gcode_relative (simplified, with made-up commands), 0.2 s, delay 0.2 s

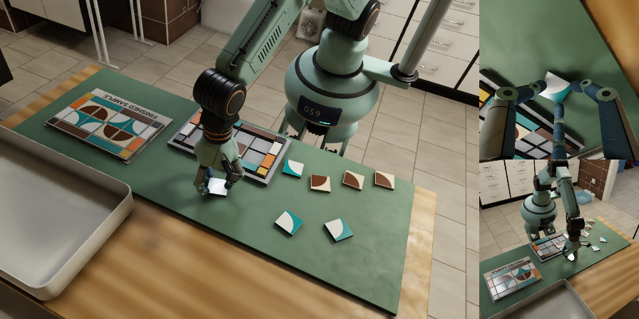R 560 -131 886, 0 0 -100, 30 -95 0, 43, tips 0 -31 147, 25 15 147, -25 14 147. Base. Camera 1034 91 1516, -65 -23 -72, -42 90 9

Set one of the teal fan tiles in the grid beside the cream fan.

G91 G1 X-0.2 Y0.0 Z4.9 A0.0 B0.0 C0.0 S28.5
